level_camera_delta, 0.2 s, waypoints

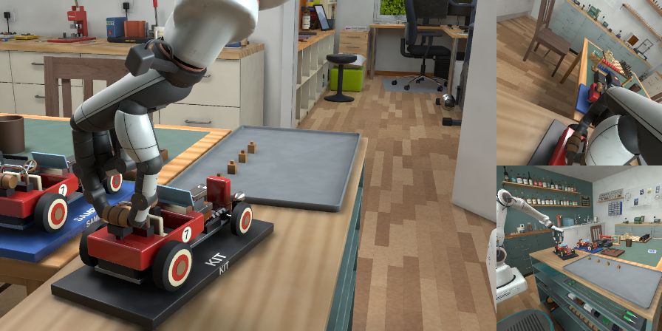R -161 259 647, -1 100 1, -88 -1 48, 19, tips 21 39 176, 22 94 178, 9 64 89, -14 60 80, -31 59 73. Base. Camera 1137, 0 30 95, 100 -1 0

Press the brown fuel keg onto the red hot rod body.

R500505500500500500485t502520495i503479494m500500500r500500500l501500500 B500500500
